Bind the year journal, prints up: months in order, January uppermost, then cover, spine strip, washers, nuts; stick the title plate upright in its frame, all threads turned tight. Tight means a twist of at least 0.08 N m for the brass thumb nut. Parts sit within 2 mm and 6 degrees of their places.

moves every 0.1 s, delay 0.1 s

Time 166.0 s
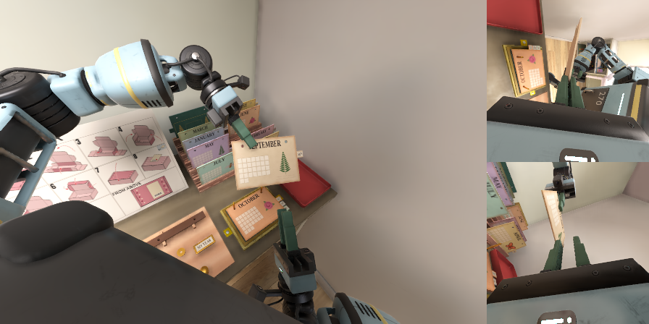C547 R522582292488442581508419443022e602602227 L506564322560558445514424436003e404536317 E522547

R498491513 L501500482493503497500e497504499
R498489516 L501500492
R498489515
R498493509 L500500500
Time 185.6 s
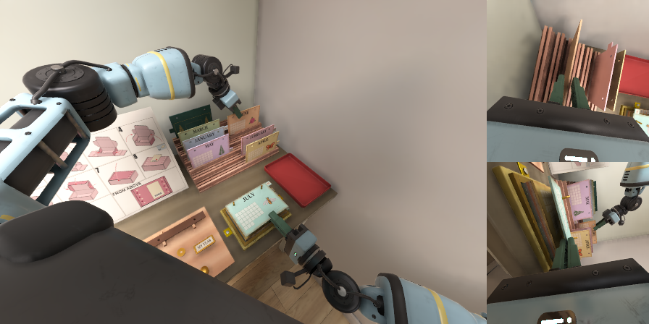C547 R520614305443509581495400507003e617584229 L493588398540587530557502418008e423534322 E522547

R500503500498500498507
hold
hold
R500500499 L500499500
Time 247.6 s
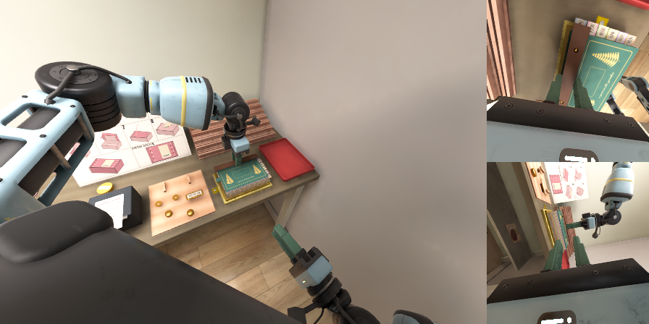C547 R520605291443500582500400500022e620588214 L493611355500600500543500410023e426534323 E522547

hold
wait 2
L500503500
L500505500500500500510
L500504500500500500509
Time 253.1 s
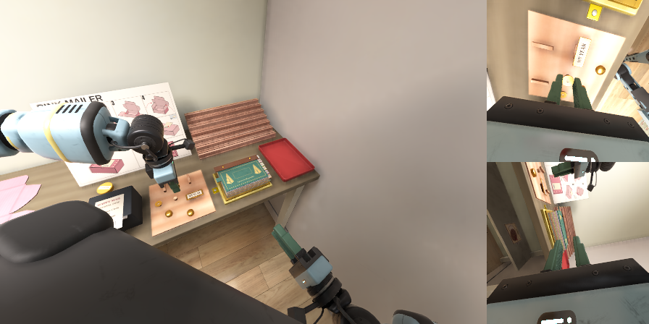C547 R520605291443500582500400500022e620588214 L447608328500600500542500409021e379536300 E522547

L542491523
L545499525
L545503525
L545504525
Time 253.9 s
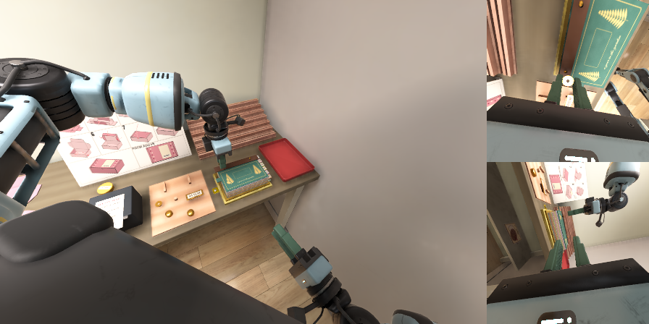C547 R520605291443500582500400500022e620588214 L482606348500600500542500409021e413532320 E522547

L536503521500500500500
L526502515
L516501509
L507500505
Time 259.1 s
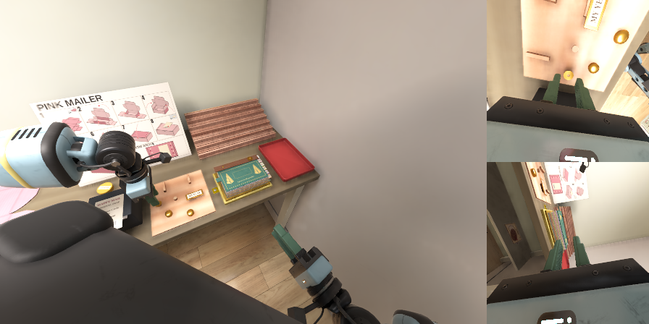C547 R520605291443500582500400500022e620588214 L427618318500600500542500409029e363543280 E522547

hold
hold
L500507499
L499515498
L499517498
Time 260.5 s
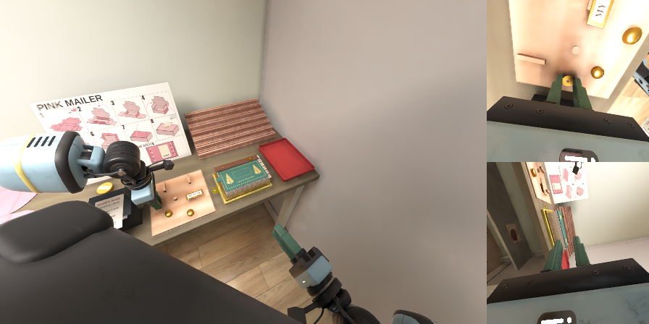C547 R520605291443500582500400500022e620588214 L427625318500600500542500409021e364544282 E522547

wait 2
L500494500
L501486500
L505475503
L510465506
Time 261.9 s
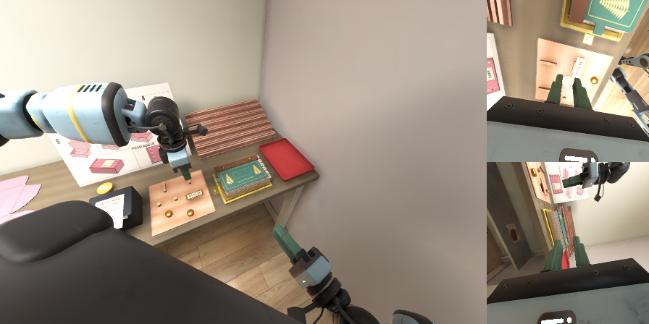C547 R520605291443501582500400500022e620588214 L455605335500600499542500409021e383534304 E522547

L541504524
L536504522
L526502516
L516501509
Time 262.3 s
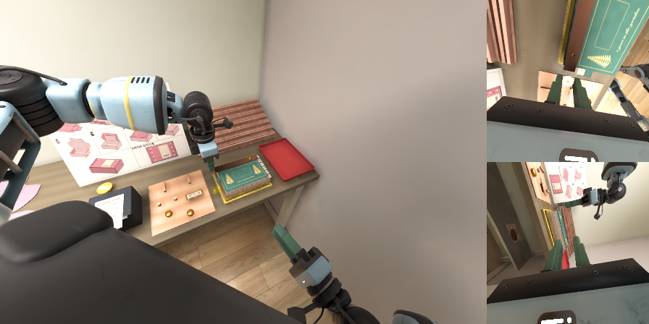C547 R520605291443500582500400500022e620588214 L472606345500600500542500409021e401533315 E522547

L507500504
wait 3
L500500500
hold
hold
L505502502
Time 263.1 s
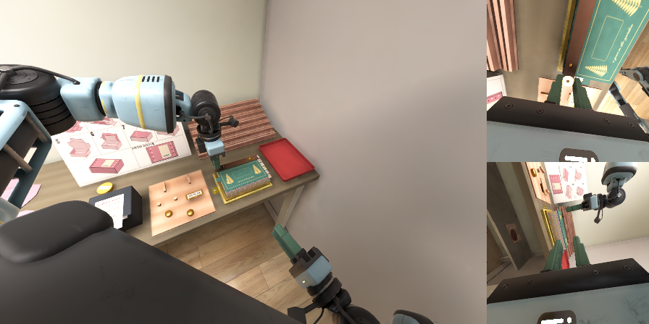C547 R520605291443500582500400500022e620588214 L475606347500600500542500409021e406533317 E522547

L511505505
L513506506
L512505505
L508504503
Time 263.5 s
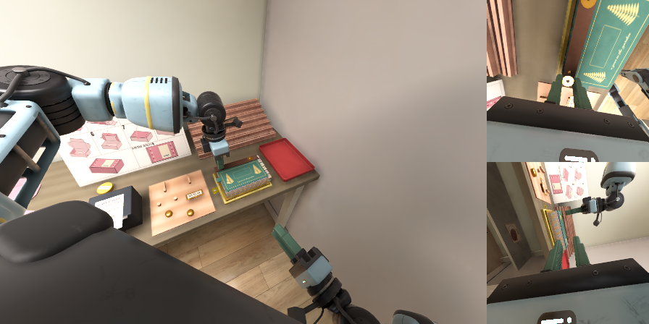C547 R520605291443501582500400500022e620588214 L478608348500600500542500409021e410534319 E522547

L503504501
L500504500
L499505500
L500504500
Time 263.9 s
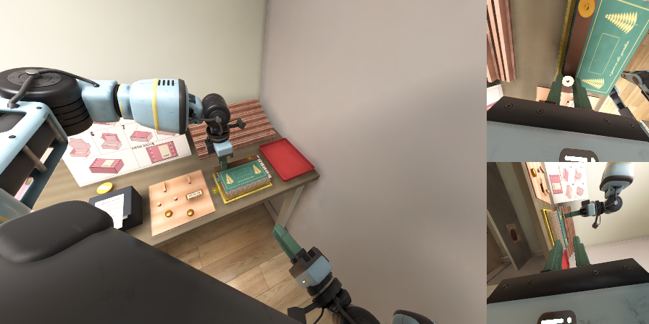C547 R520605291443500582500400500022e620588214 L480610349500600500542500409021e412535320 E522547

L500503500
L500502500
hold
hold
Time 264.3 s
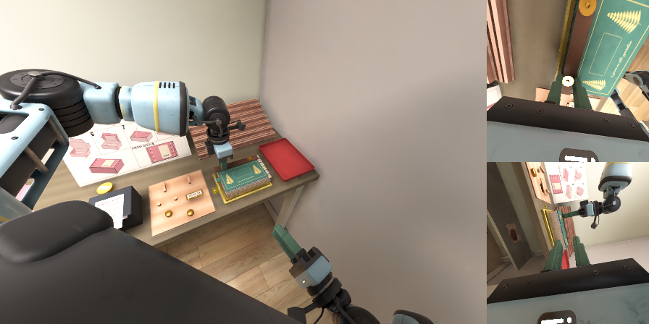C547 R520605291443500582500400500022e620588214 L480611349500600500542500409021e412536320 E522547

L500501500
L500502500500500500511
hold
L500502500
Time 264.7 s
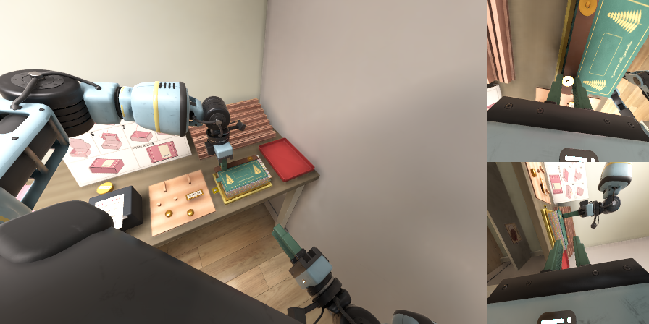C547 R520605291443500582500400500022e620588214 L480612349500600500542500409026e412536320 E522547

hold
L500499500
L500491500
L500482500
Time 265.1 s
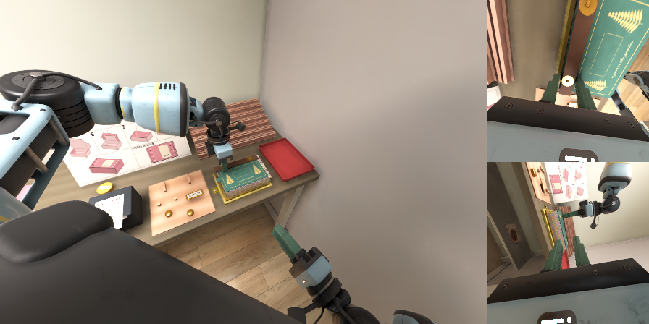C547 R520605291443500582500400500022e620588214 L480612349500600500542500409032e412536320 E522547

L500478500
L500480500500497500500e500488499
L500488500500482500500e500490499
L500496500500466500500e500494499
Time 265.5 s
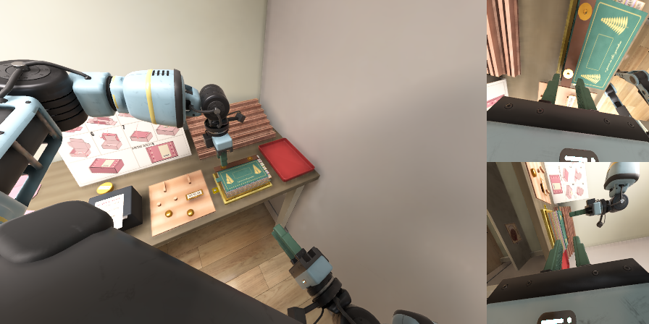C547 R520605291443500582500400500022e620588214 L480603349500600500547500412032e411532319 E522547

L500500500500459500500
L500500500500458499500
L500501500500458499500
L500500500500458500500
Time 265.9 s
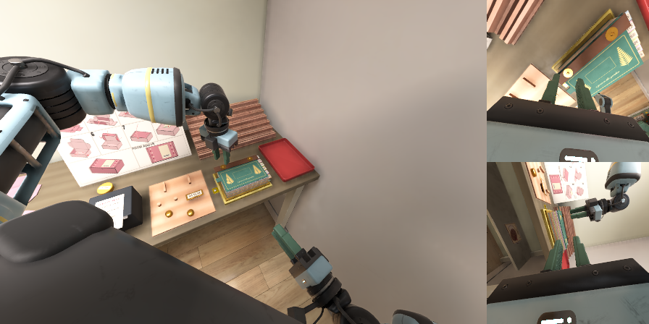C547 R520605291443500582500400500022e620588214 L480603349500600500589500454032e411531319 E522547

L500500500500458500500e502497501
L500500500500460500497
L498500497500473500500
L495501492500486500500
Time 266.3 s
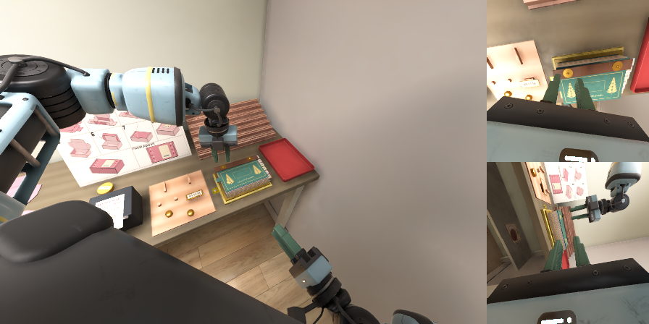C547 R520605291443500582500400500022e620588214 L480603349500600500599500512029e411530319 E522547

L490500485500489500500
L486500480500486500500e483496493
L484500476500483500500e479494491
L483499474500481499500
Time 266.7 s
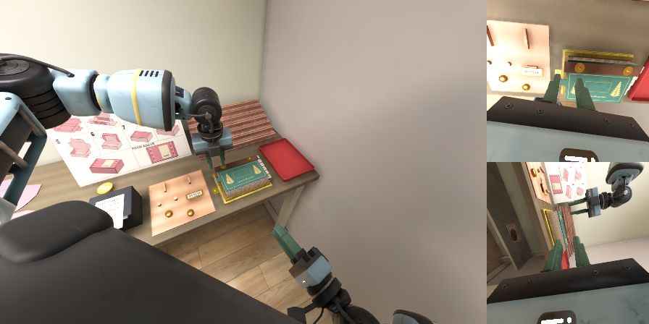C547 R520605291443500582500400500022e620588214 L476603342500600501595500532029e406529317 E522547

L482499473500480499500
L482500473499480500500
L483500473499481500500
L483500474500481500500
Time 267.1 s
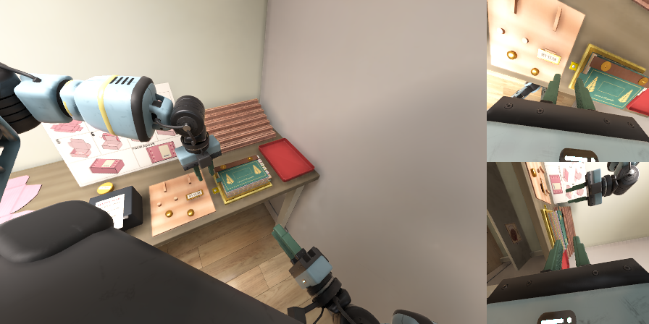C547 R520605291443500582500400500022e620588214 L468603330500600500581499558029e397529313 E522547

L482501474500481500500e480500487
L483504475499480500500
L485511477499480500500
L487519480499481500500
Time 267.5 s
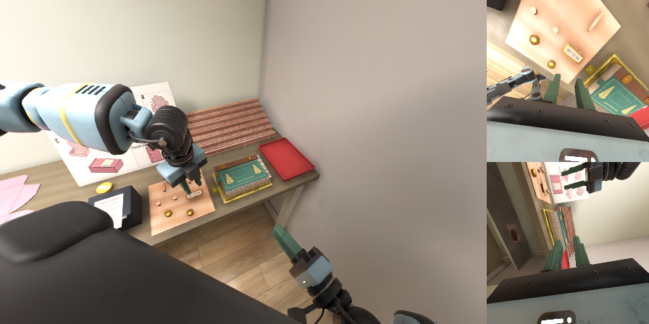C547 R520604291443500582500400500022e620588214 L461603319501600500561499579029e388529307 E522547

L489527483500482500500
L492529487500483500500
L495523491499488500500
L497515494499493500500
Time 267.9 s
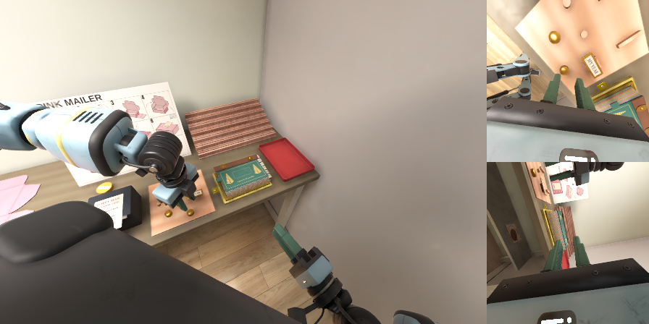C547 R520604291443500582500400500022e620588214 L456615312500600500538500592029e384535305 E522547

L498507497500496500500
Le500497500
hold
hold
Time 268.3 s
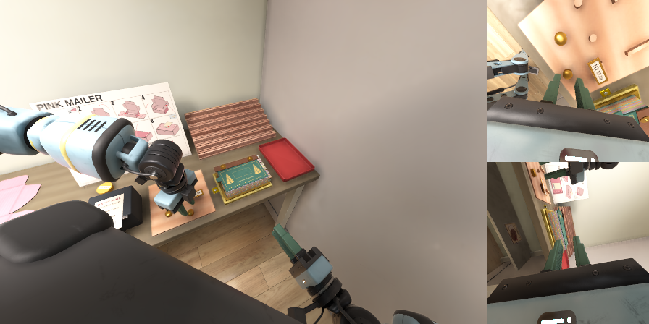C547 R520605291443500582500400500022e620588214 L456618311500600500534500594029e383537305 E522547

hold
hold
L501506500
L501512499e502509502
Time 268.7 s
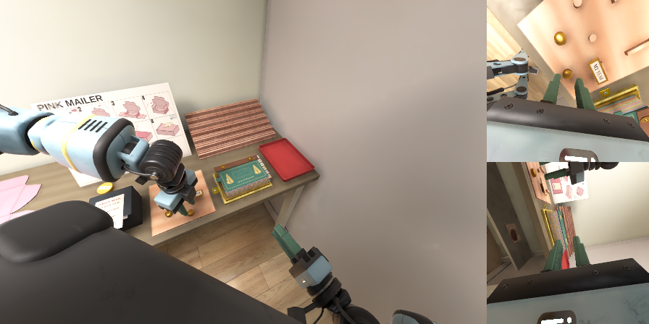C547 R520605291443500582500400500022e620588214 L456618311500600500534500594029e384537305 E522547

L501516499e502514502
L500516500
L500514500
L500510499
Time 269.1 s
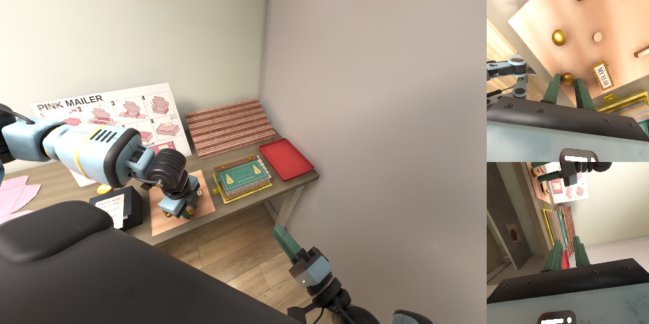C547 R520605291443500582500400500022e620588214 L456625311500600500534500594029e385541306 E522547

L500506500
L500502500
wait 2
L500501500500500499471
L500500500
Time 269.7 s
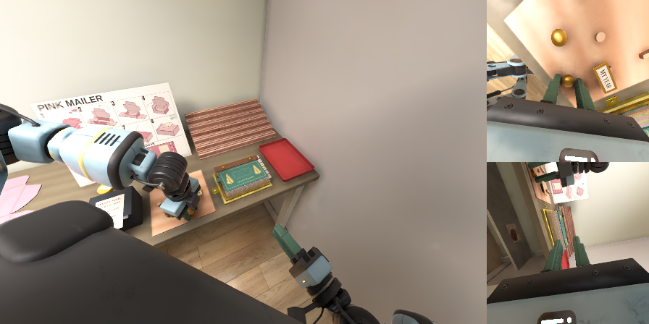C547 R520605291443500582500400500022e620588214 L456627311500600500534500594029e385542306 E522547

hold
hold
hold
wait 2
L500494500
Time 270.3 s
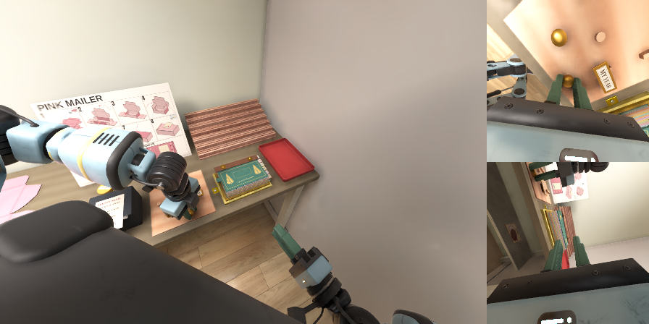C547 R520605291443500582500400500022e620588214 L456627311501600500534500594021e385542306 E522547

L500486501
L504475504500498501500
L509467508500496501500
L515462513500494500500e509483506
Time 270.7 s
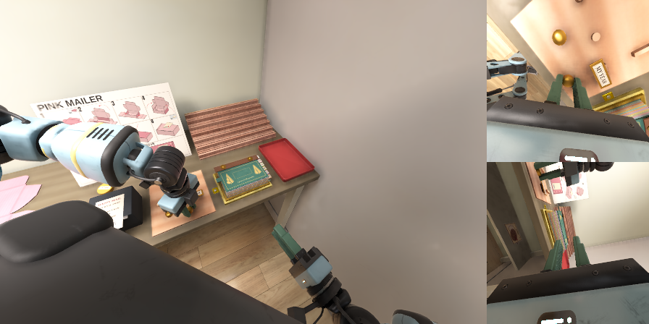C547 R520605291443500582500400500022e620588214 L457621312500600500533500595021e384540305 E522547

L520461518500492500500e515481510
L526471524500492500500e525483514
L532484529500492500500e533488519
L536494533500493500500e537492520
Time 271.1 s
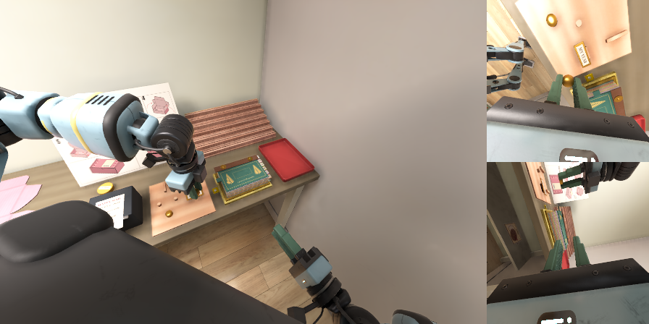C547 R520605291443500582500400500022e620588214 L465606319500600500523500597021e391533310 E522547

L537500534500493500500
L537503533500493500500
L537503533501493500500
L538503533501494499500
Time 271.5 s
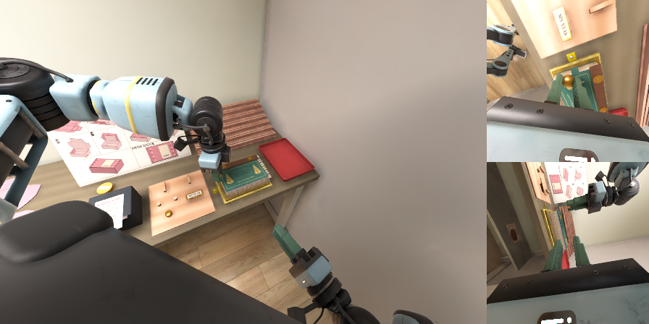C547 R520605291443500582500400500022e620588214 L481604334500600499512501599021e408531318 E522547

L537503534501494499500
L537504534500493500500
L536503533500493500500
L533503530501494500500
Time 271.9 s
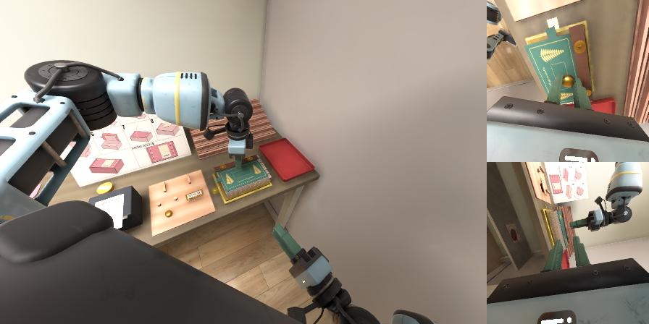C547 R520605291443501582500400500022e620588214 L497605349500600499502501600021e427534323 E522547

L529503527501495500500
L521502520501496500500
L513501512
L505501506
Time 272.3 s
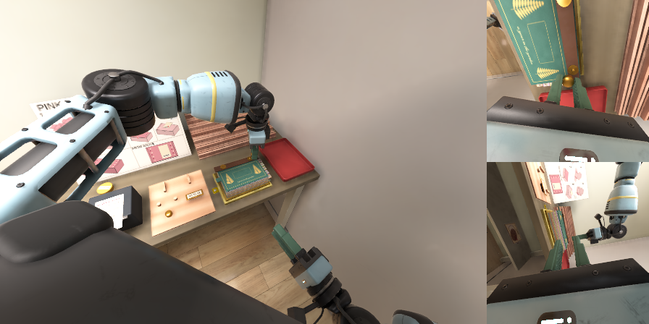C547 R520605291443500582500400500022e620588214 L510606360500600499494501600021e443537323 E522547

hold
hold
L500500500500499500500
hold
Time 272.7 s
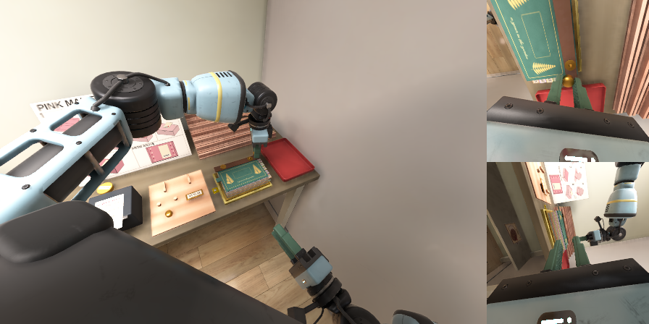C547 R520605291443500582500400500022e620588214 L511607361500600500493500600021e445538323 E522547

hold
hold
L494501499
L489503499
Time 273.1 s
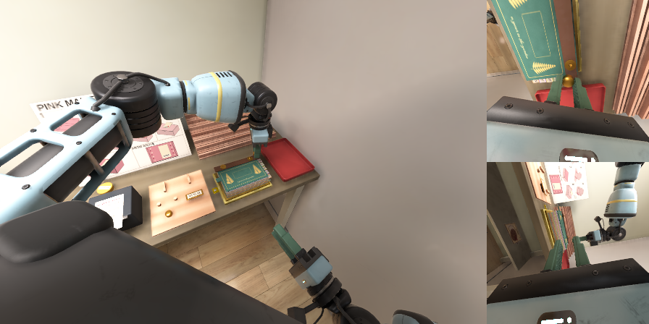C547 R520605291443500582500400500022e620588214 L511607361500600500493500600021e446538323 E522547

L487504499e488497501
L488504499
L492503500
L497504500
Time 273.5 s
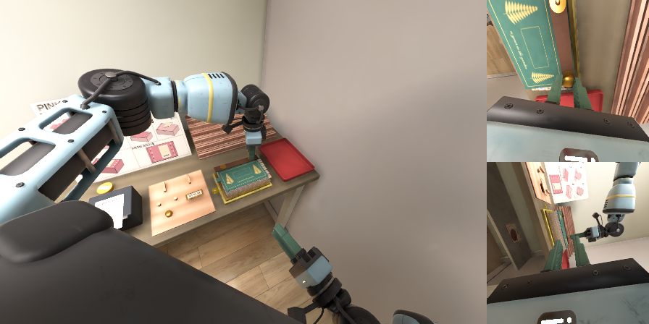C547 R520605291443500582500400500022e620588214 L506608361500600500492500600021e441537324 E522547

L500505500
L501505500
L500504500
L500504500
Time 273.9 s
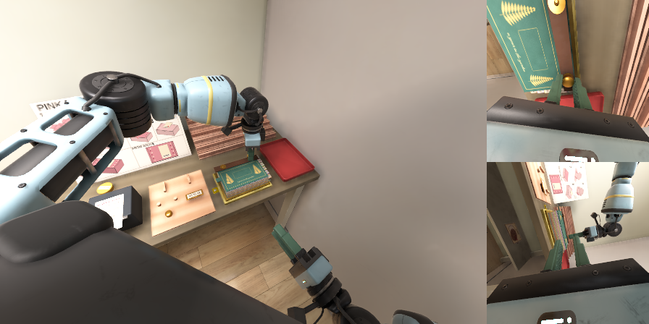C547 R520605291443500582500400500022e620588214 L506610361500600500492500600021e440538324 E522547

hold
hold
hold
L500499499500523500500
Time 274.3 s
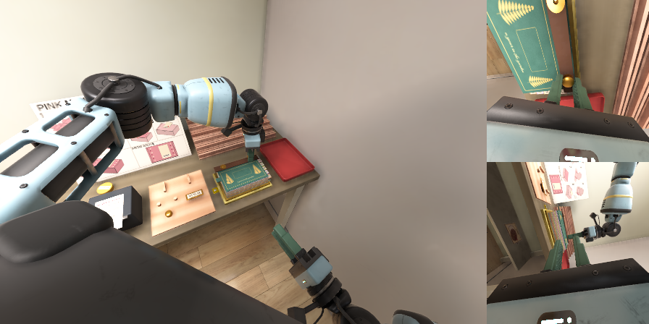C547 R520605291443500582500400500022e620588214 L506611361500600500492500600021e440539324 E522547

L500499500500545500500
L500499500500553500500
L500499500500554500500
L500500500500554501500
